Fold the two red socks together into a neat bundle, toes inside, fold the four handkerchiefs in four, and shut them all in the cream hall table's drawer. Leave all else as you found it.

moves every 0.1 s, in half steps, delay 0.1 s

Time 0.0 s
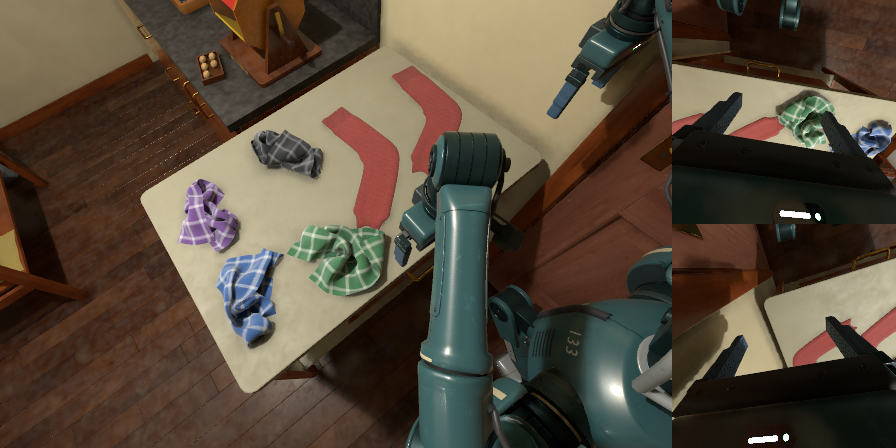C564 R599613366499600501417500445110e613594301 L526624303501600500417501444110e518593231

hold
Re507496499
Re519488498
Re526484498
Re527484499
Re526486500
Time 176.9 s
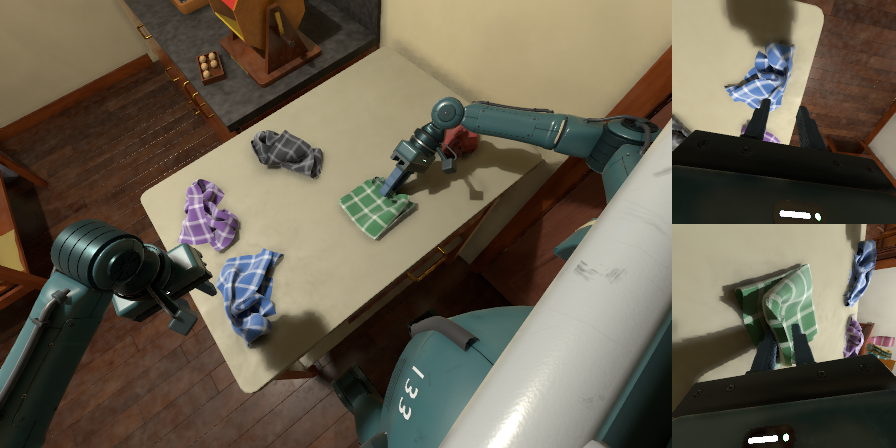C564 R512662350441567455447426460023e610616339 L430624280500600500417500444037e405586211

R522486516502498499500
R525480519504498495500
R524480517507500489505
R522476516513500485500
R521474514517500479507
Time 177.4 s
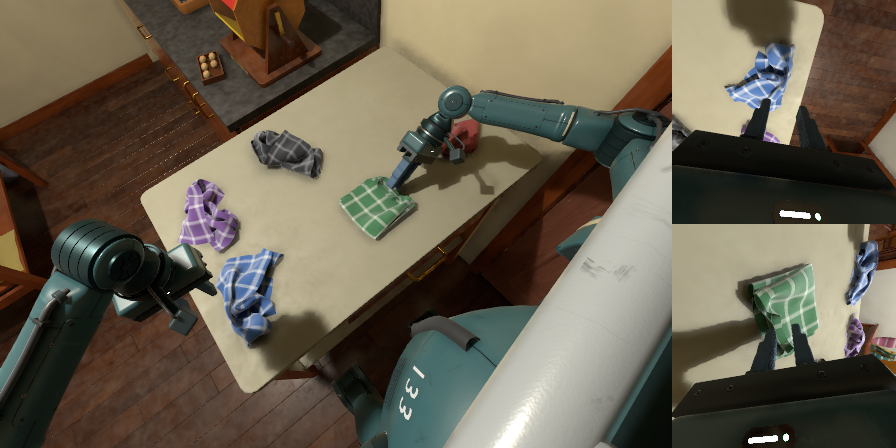C564 R517658353444571457444429457023e612612339 L430624280500600500417500444037e405586211

R518474514519500475500
R515474513519498475504
R506472505517498476500
R498472497517500476503
R494470495519500475500
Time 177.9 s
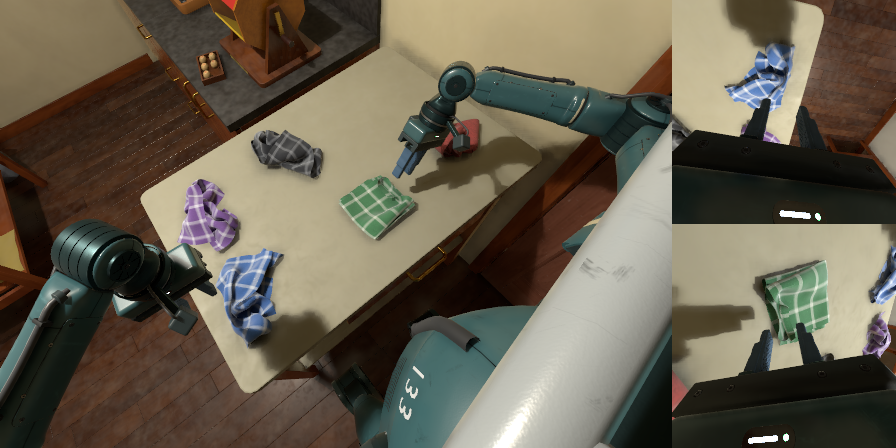C564 R522651357461587470432450447034e611606342 L430624280500600500417500444037e405586211

R494470495519500475503
R495468496517500476500
R495472496516500478500
R496482498511500484500
hold
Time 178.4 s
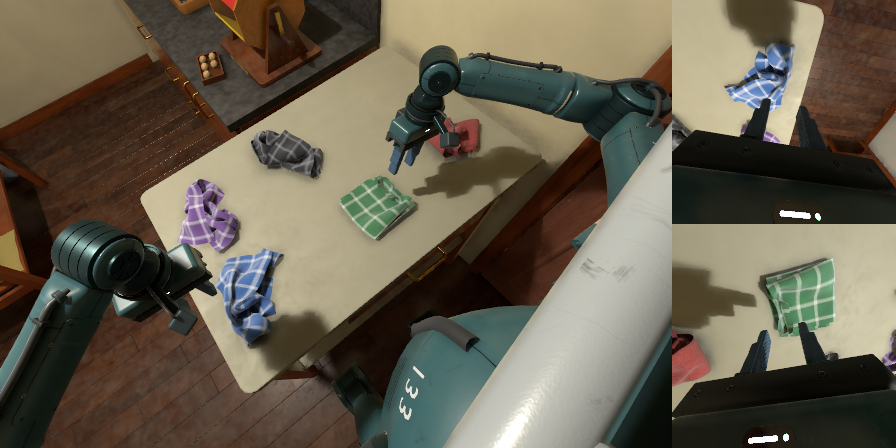C564 R520643355481597485423476441040e602602346 L430624280500600500417500444037e405586211

hold
R500500500
R497502500500500500494
R488510494507500492500
R479518489512498486490
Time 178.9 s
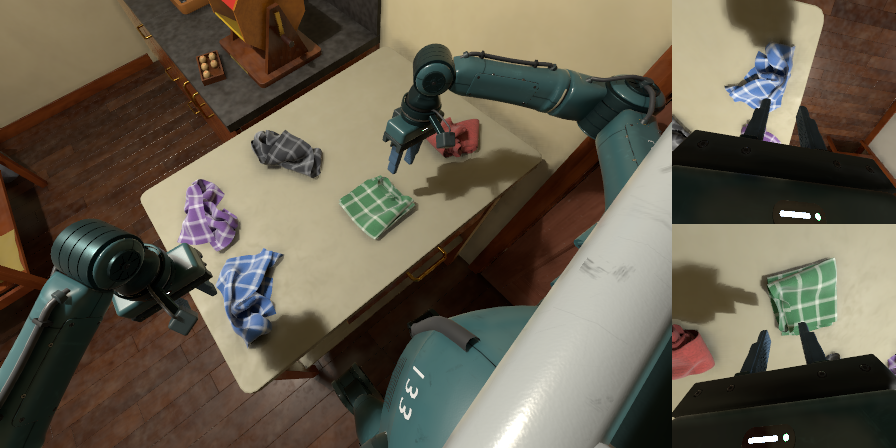C564 R520642355484598487423479440038e601601347 L430624280500600500417500444037e405586211

R473522488515498481500
R474522490515500481493
R474522490515502481500e443494511
R474522490515500481494e439494509
R473522488515500481500
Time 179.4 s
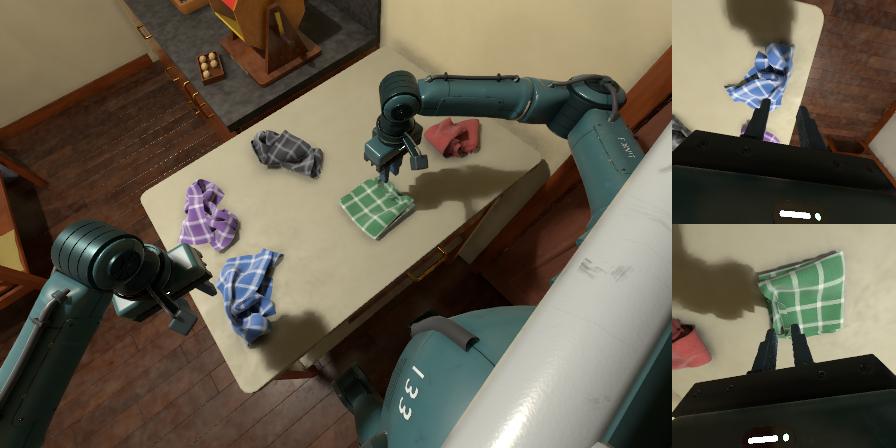C564 R513648352500600500421500439021e588601350 L430624280500600500417499444037e405586211

R473522488515500481495
R474520490515500481500
R477522490514500482500e440494498
R485530494509500488500
R496536501
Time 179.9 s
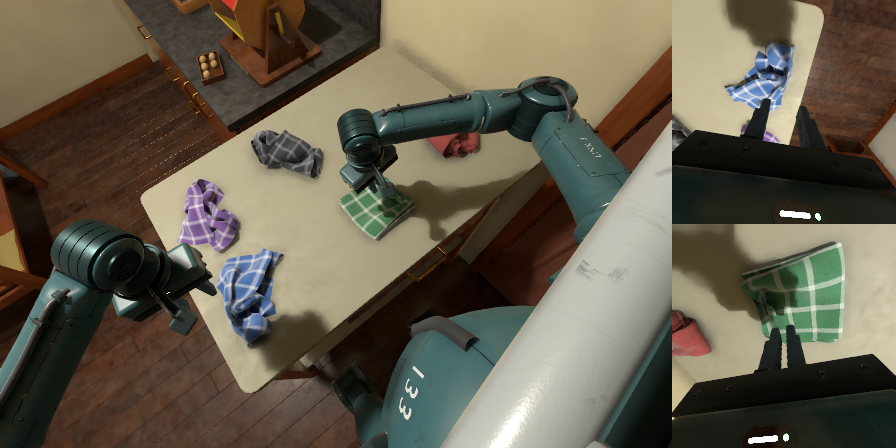C564 R506654349519597514423523440009e570601350 L430624280500600500417500444037e405586211

R502542503
R502538503498500501503
R501524502500500500503
R500508500500500500503
R500498500500500500495
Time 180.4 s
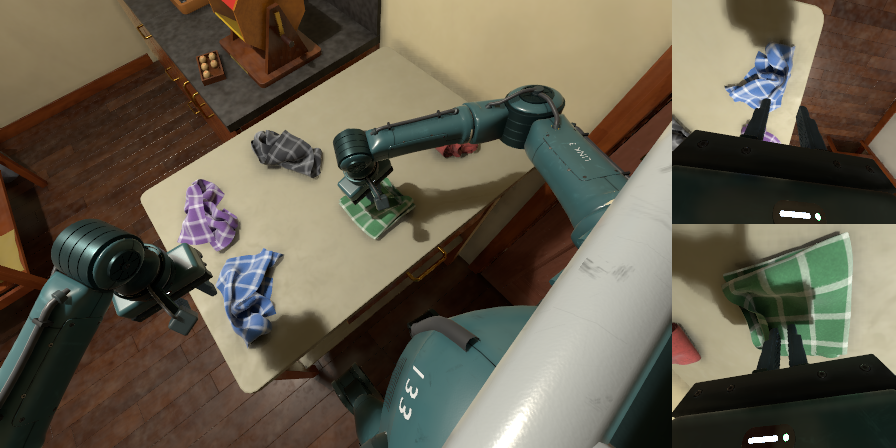C564 R506663350521597515424526441012e569605349 L430624280500600500417500444037e405586211

R500498500
hold
hold
R505502504
R512504509
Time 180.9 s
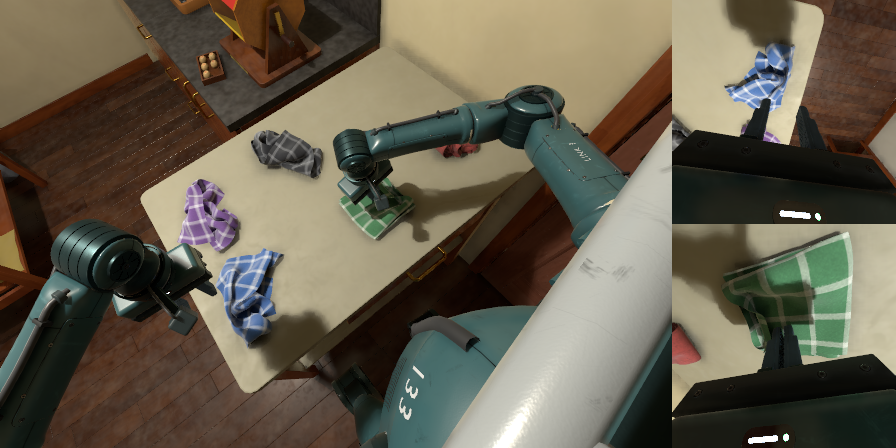C564 R506663350521597515424526441004e569605349 L430624280500600500417500444037e405586211

R514504512
R514502512
R513502510
R513500510
R514500512
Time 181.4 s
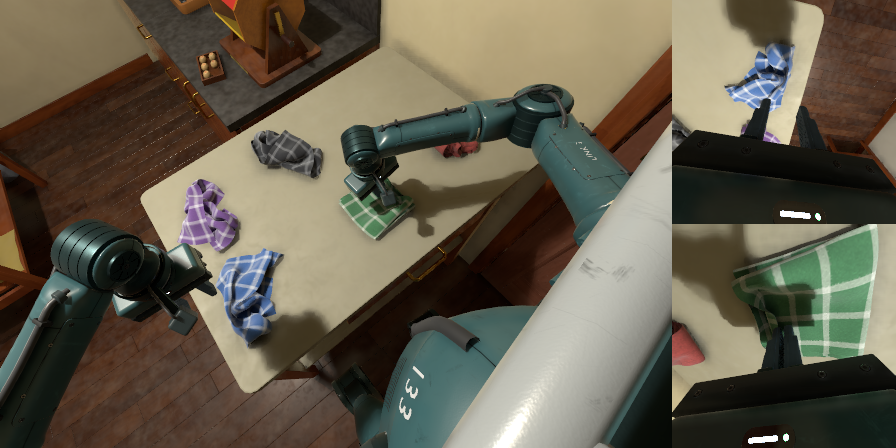C564 R510664353521597515424526441004e573605350 L430624280500600500417500444037e405586211

R514500512
R514500512
R514500512
R514502512
R516502511
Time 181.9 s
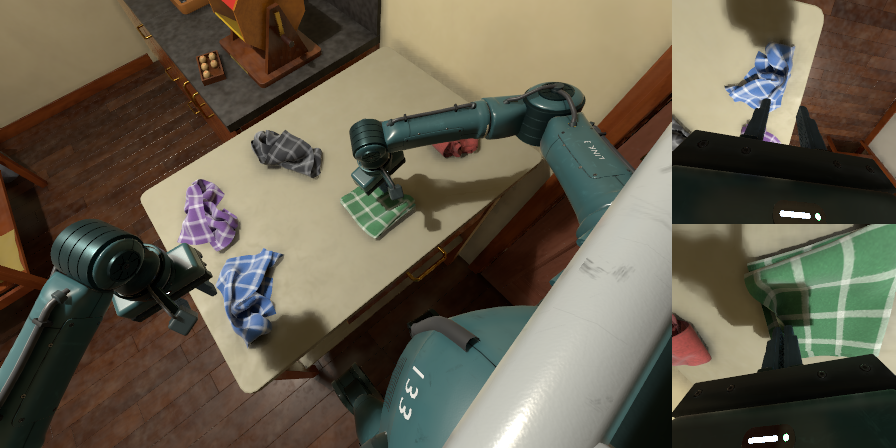C564 R514664356520597515424525441004e577605350 L430624280500600500417500444037e405586211

R515502509
R513500510
R508500507
hold
hold
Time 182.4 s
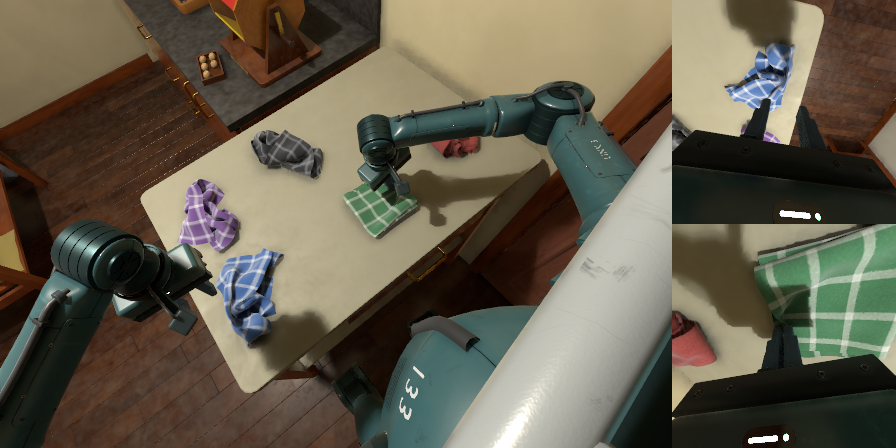C564 R517664358521597515424525441004e580604350 L430624280500600500417500444037e405586211

hold
R500504500
R500506500
R500508500
R500508500
R500506500
R500500500
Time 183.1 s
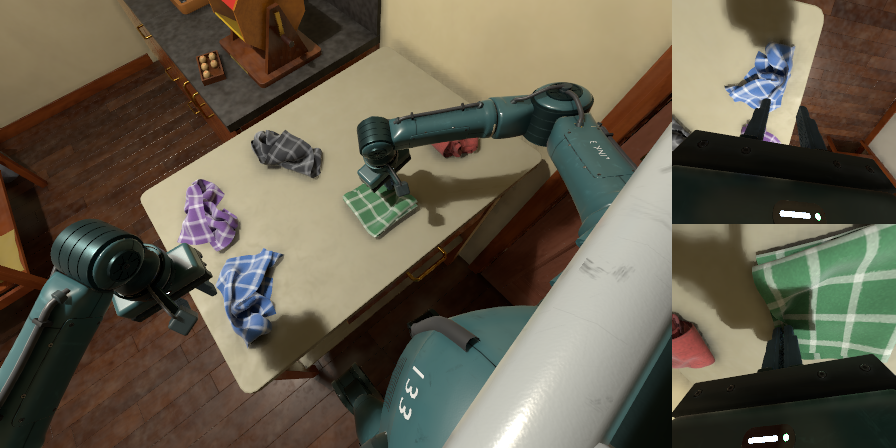C564 R517665358521597515424526441003e580605350 L430624280500600500417500444037e405586211

hold
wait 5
R508500501
R521500504
R526500505
R525498506
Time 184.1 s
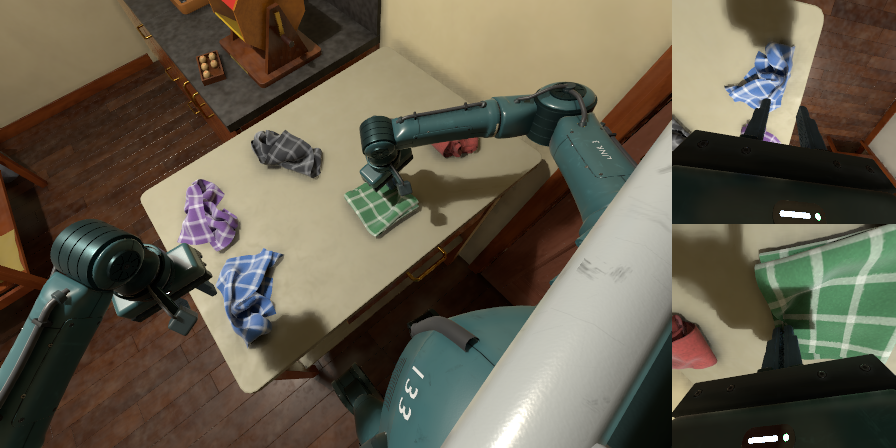C564 R519665359521597515424526441004e582605350 L430624280500600500417500444037e405586211

R525498506
R525498506
R526498508
R526500508
R525502506
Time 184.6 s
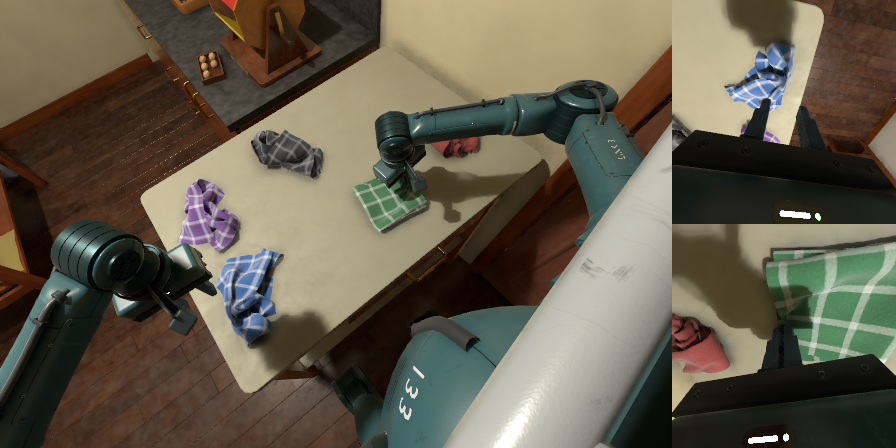C564 R526664360521597515424525441004e589604349 L430624280500600500417500444037e405586211

R526502508
R528502506
R528502506501498502500
R526502508
R526502508502500499500
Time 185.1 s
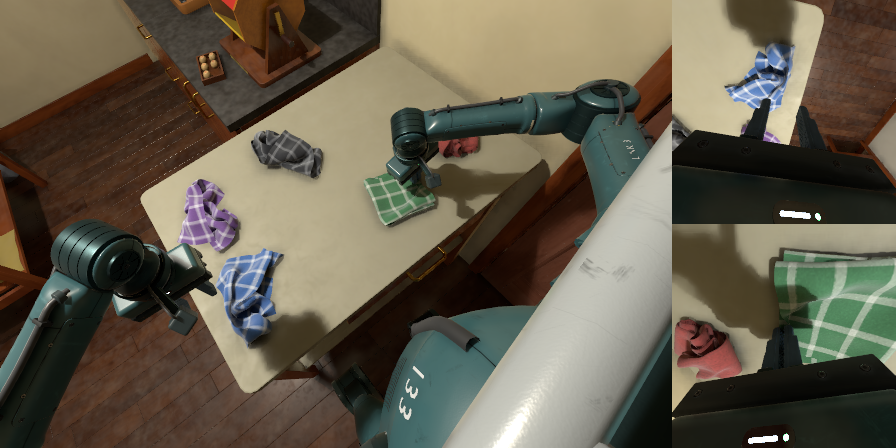C564 R533665362520597515424525440004e596603348 L430624280500600500417500444037e405586211

R526500505
R527500502502500496500
R526498505502500496500
R526498505502500496500
R528498506504500495500
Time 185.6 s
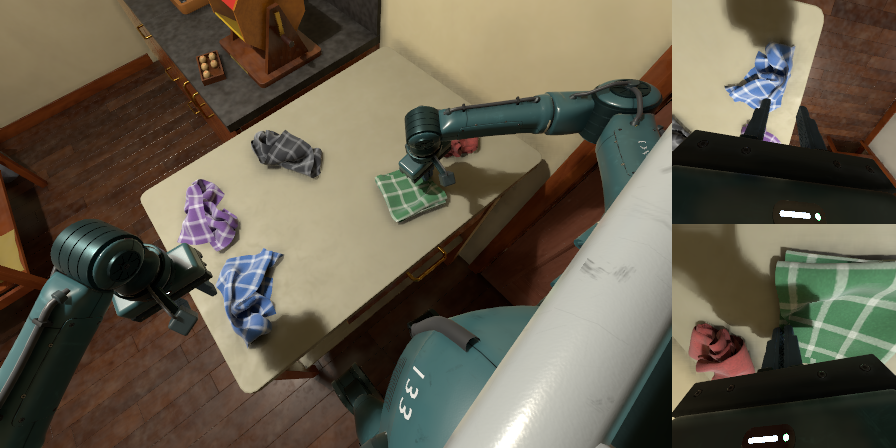C564 R540665364522596517424528441004e602602346 L430624280500600500417500444037e405586211

R526500505
R526500505503500498500
R526500505503500498500
R529502505502500496500
R526502505502500496500
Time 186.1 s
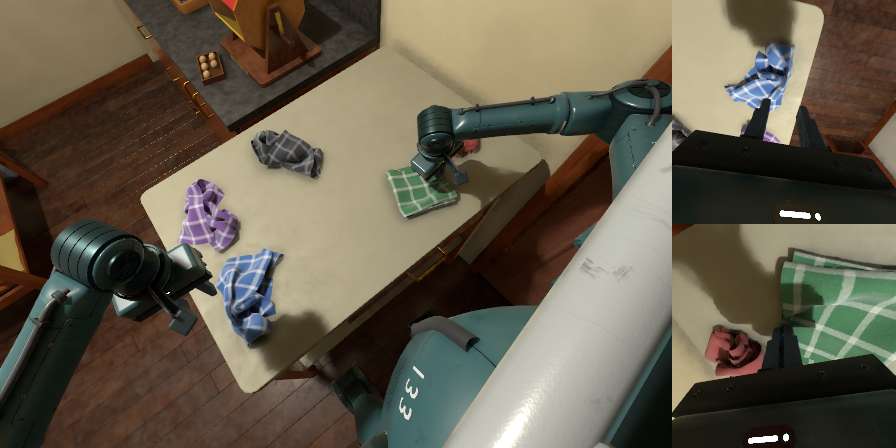C564 R547664365525595520425531441004e607601345 L430624280500600500417500444037e405586211

R518502504
R507502502502500499500
hold
hold
R500474500
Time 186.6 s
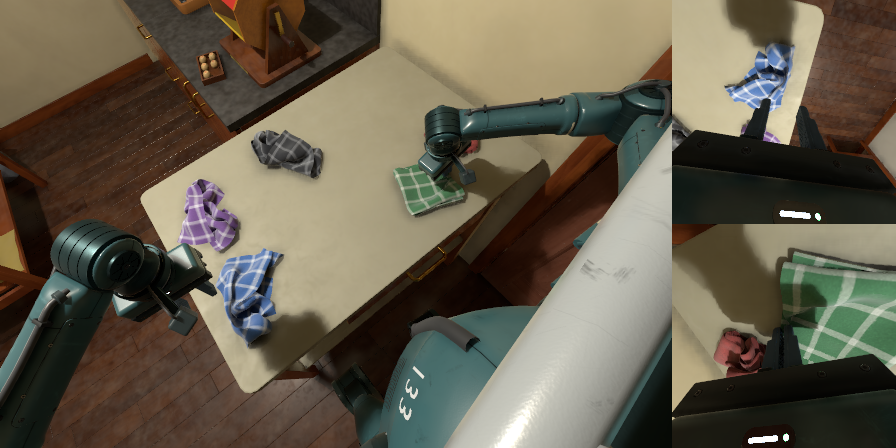C564 R551665366526594521426534442004e610601344 L430624280500600500417500444037e405586211

R499448498500500500505
R490440497496496505500
R479446496493490511504
R465452494491486515500
R455454492489482519504
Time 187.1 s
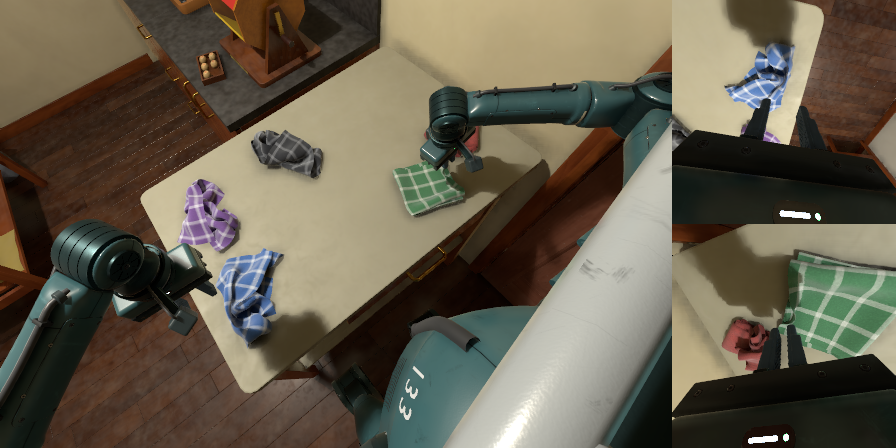C564 R549653365522596519427529438011e611598343 L430624280500600500417500444037e405586211

R453456491486480521500
R454458490486480521505
R454458490486480521500
R453458488488480520503
R452468481491480515500e482486509
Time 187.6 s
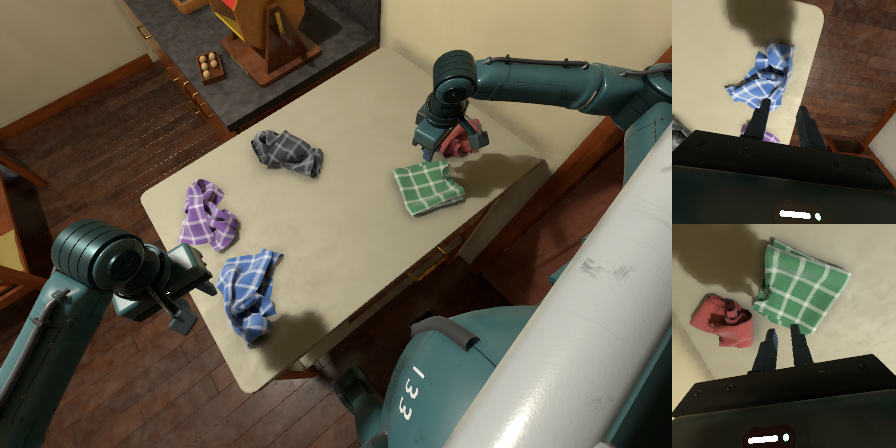C564 R536641362501600510436508424020e609595344 L430624280500600500417500444037e405586211

R448478472496478508504e470492513
R449488466498476504500e461496515
R447494465498476501503e457500516
R447492465500476500500
R447492465500476500503
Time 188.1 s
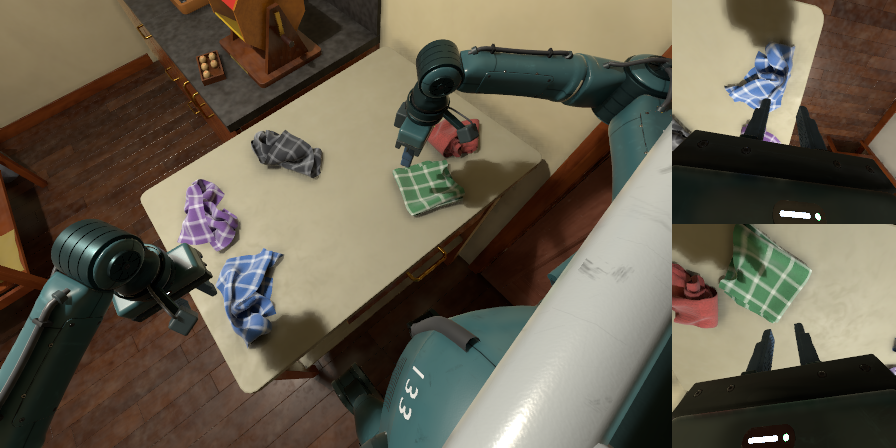C564 R523636355492600504453500412030e601593348 L430624280500600500417500444037e405586211

R447492465500476500500
R447492465500476500504
R447492465500476500500
R447492465500478500503
R446492463500476500500
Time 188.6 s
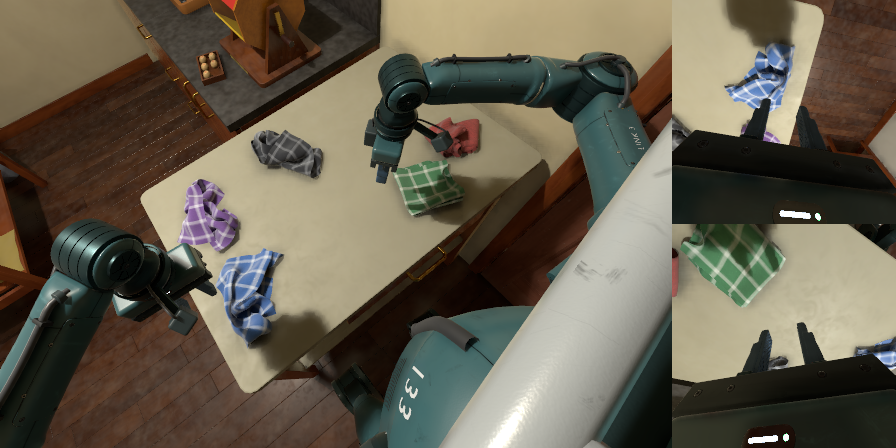C564 R508633345492600502474500403037e586593351 L430624280500600500417500444037e405586211

R451494467500478500500
R470496481498486501500
R489498493
hold
hold
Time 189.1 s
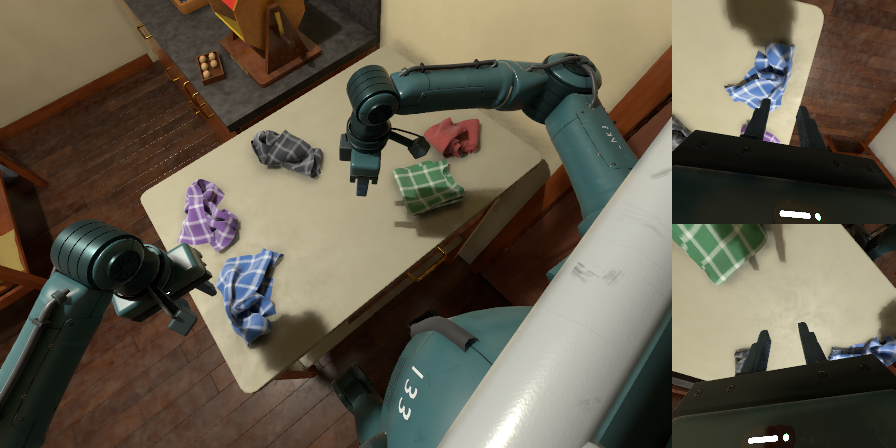C564 R499632339492600501489500401040e575593351 L430624280500600500417500444037e405586211

L510510500500514500500
L521520501500528500500
L524524502500534500500
L524524502500534500500
L524524502500532500500
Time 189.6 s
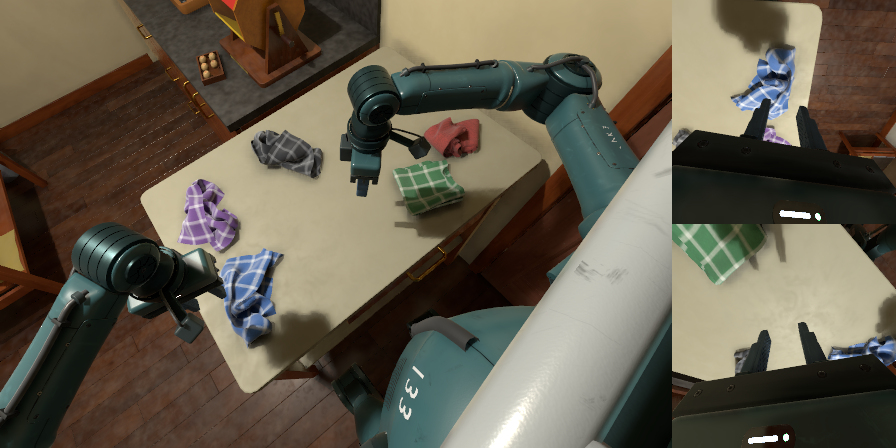C564 R499632339492600501489500401040e575593351 L433628281500600500409500459037e405587212

L524524502500532500500
L524524502500534500500
L524524502500534500500
L523524500500532500500
L523524500500532500500
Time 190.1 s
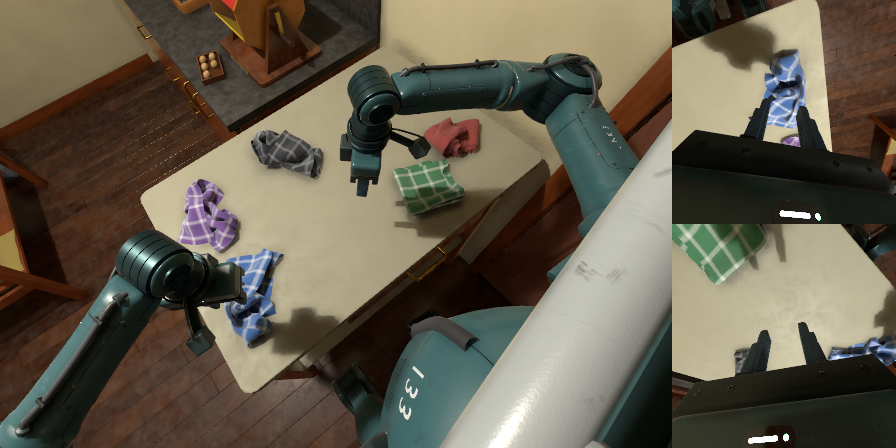C564 R499632339492600501489500401040e575593351 L440634281500600500401500489037e405590215

L524528502498532501500
L522534503498532501500e502506516
L520542502500532500500
L517548502500532500500
L517552502500532500500
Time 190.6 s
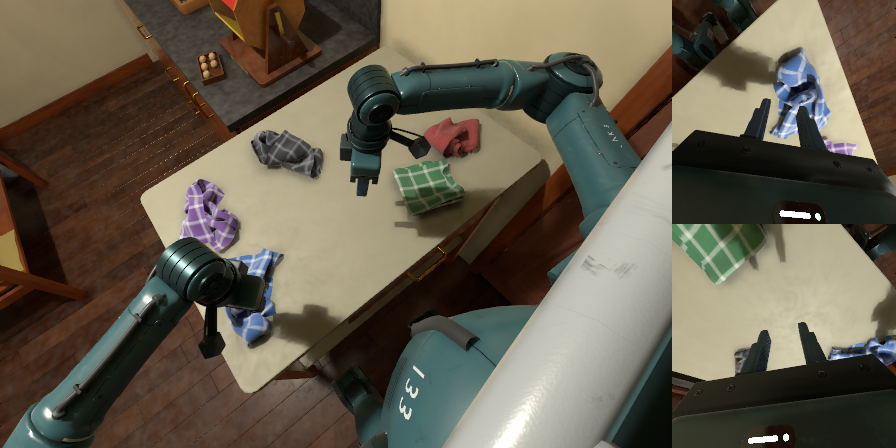C564 R499632339492600501489500401040e576593351 L446643281500600500402500520037e405593218

L517548502500530500500
L510530500500520500500
L503510500
hold
hold
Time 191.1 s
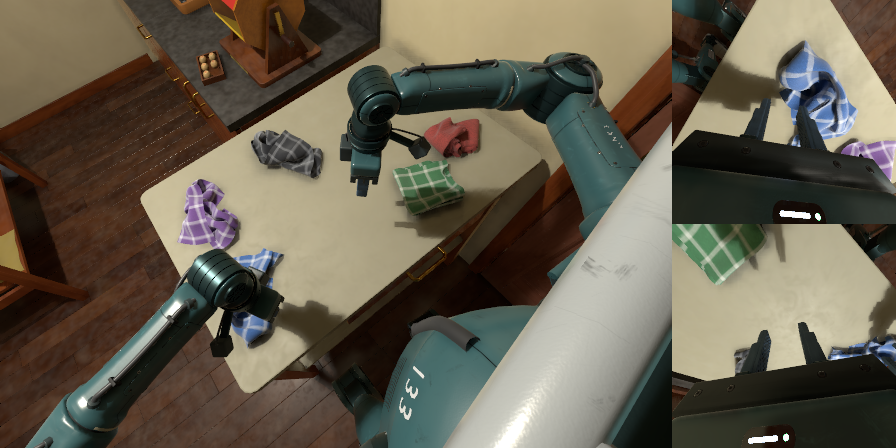C564 R499632339492600501489500401040e576593351 L449653282500600500408500540037e406598220

hold
hold
L498512501
L498524501
L498530501
L498530501
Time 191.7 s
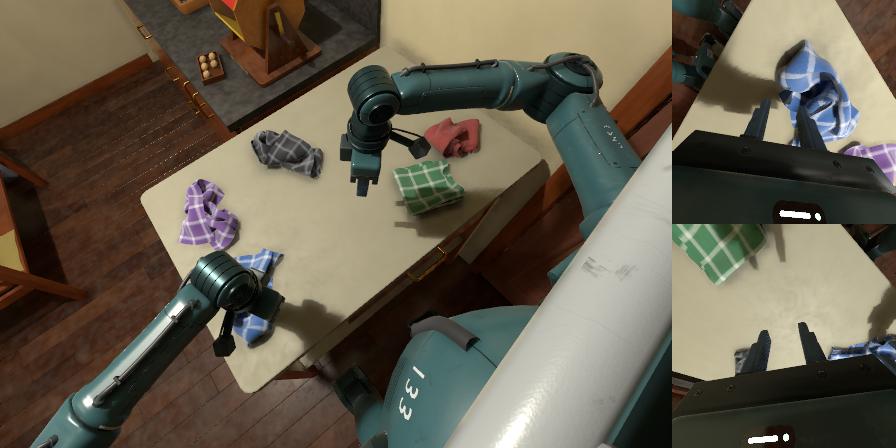C564 R499632339492600501489500401040e576593351 L449656282500600500408500539037e406599220

L498530501
L498528504
L498518501
hold
hold
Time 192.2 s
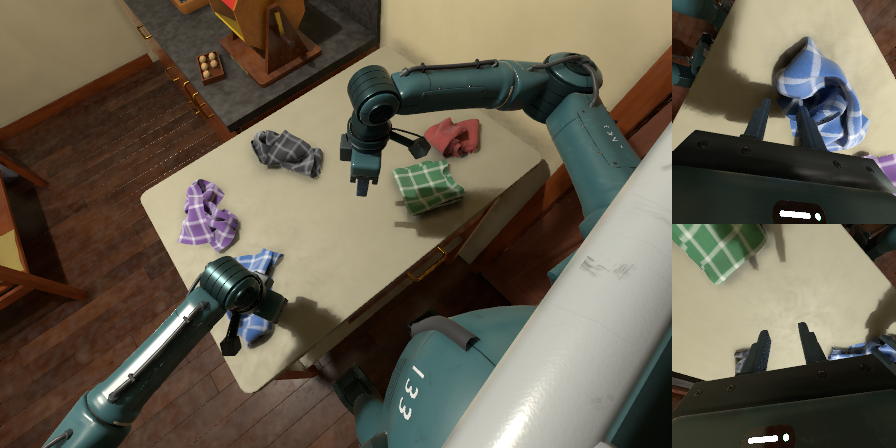C564 R499632339492600501489500401040e576593351 L449662282500600500408500540037e406602220

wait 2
L500502500
L500506500
L500510500
L501510502
L500510500
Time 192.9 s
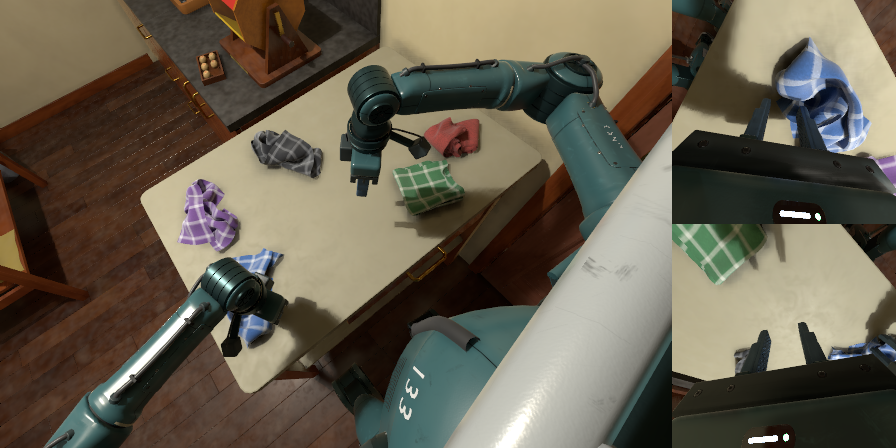C564 R499632339492600501489500401040e576593351 L449663282500600500408500539037e406602220

L500510500
L500510500
L500508500
L500508500
L500508500
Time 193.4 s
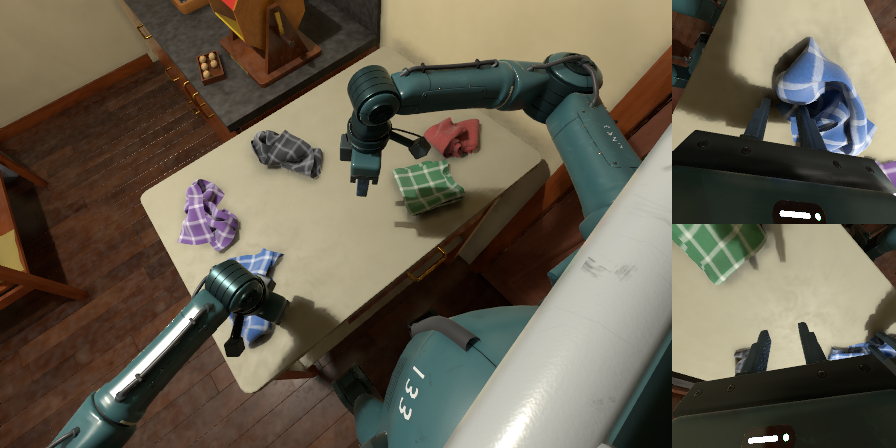C564 R499632339492600501489500401040e576593351 L449666282500600500408500539037e407603220

L500506500
L500500500
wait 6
L500502500
L500504500
L500506500
L500506500499500498496
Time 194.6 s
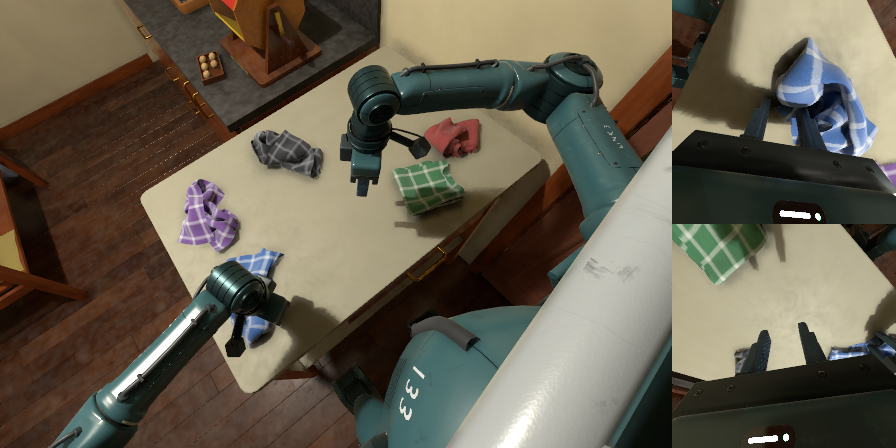C564 R499632339492600501489500401040e576593351 L449667282500600500408500539037e407604220

L498508501
L498508501500500500494
L497506500
L497506500499500498494
hold
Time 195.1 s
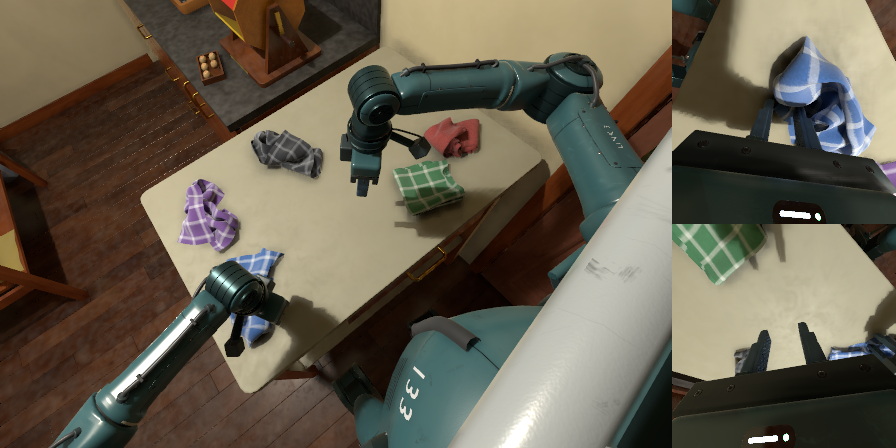C564 R499632339492600501489500401040e576593351 L448667283499600501408499539024e407604219

L497508500499500498497
L496506501
L497506500499500498495
L496506501
L497508500499500498496
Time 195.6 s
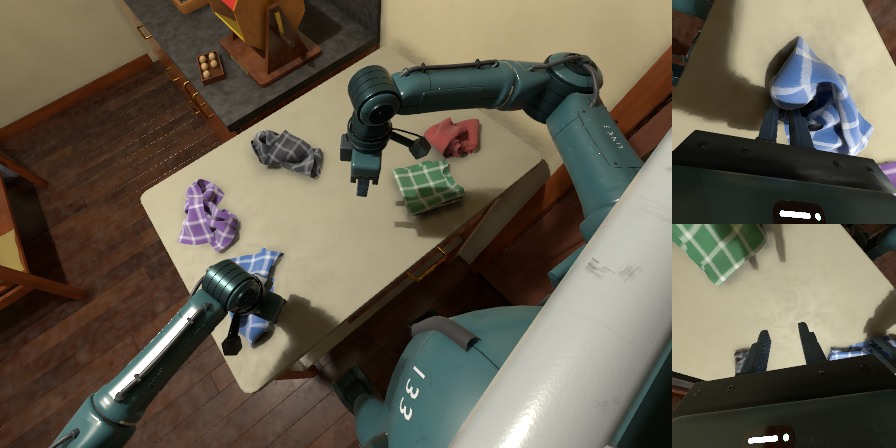C564 R499632339492600501489500401040e576593351 L447667283500600501408500539015e407604219

L496508501
L497506500498500501497
L496506501
L496508501499500498497
L496508501499500498500
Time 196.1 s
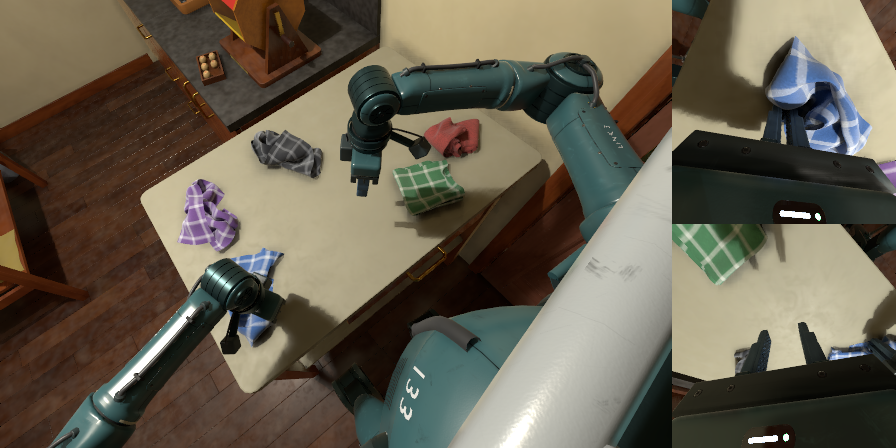C564 R499632339492600501489500401040e576593351 L446667284500600500408500539005e407604219

L494508499
L493506501
hold
L496508501
hold
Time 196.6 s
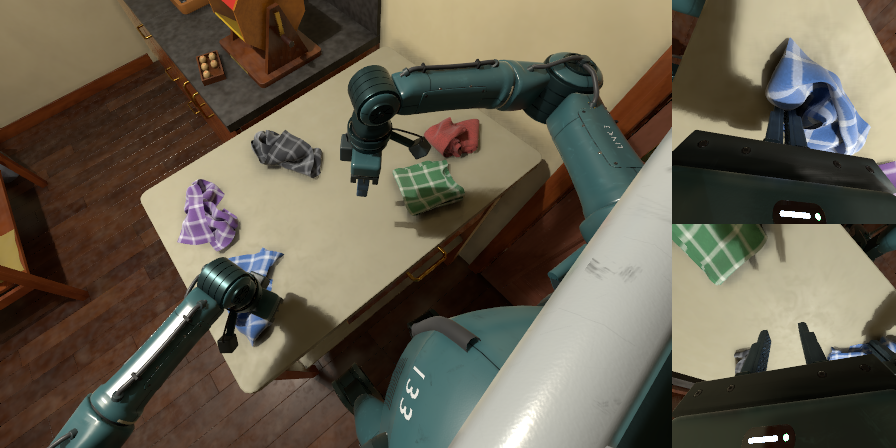C564 R499632339492600501489500401040e576593351 L445667284501600500408500539004e407604219

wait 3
L500490497
L503472498
L507462499
L511460501
L517462502
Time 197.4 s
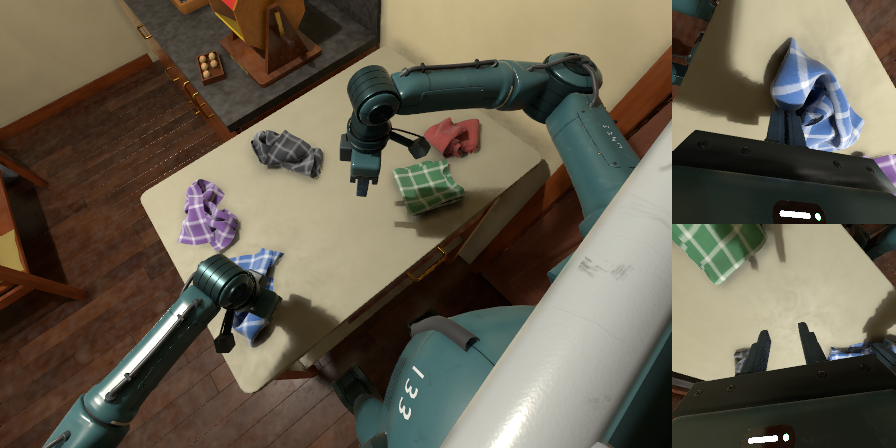C564 R499632339492600501489500401040e576593351 L446662284500600500408500539003e406602219

L521466501
L521466504
L522466506
L524466504
L522466503
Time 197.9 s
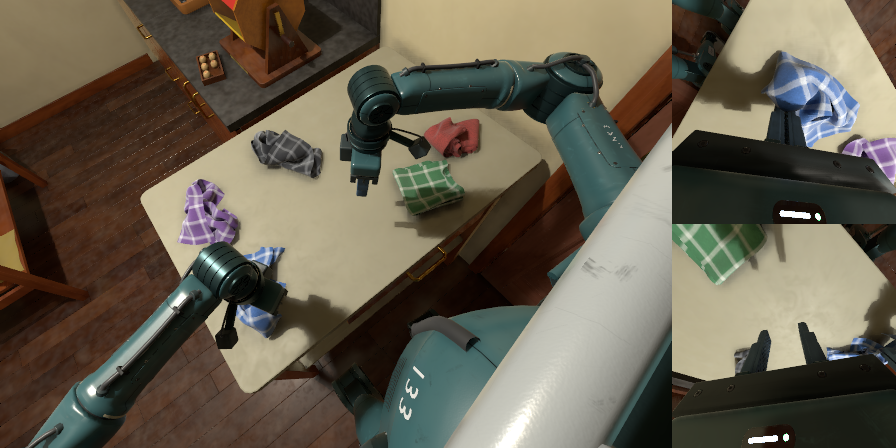C564 R499632339492600501489500401040e576593351 L451652285500600500408500539003e406599223

L522466503
L522466503
L522466503
L521470504
L512480503
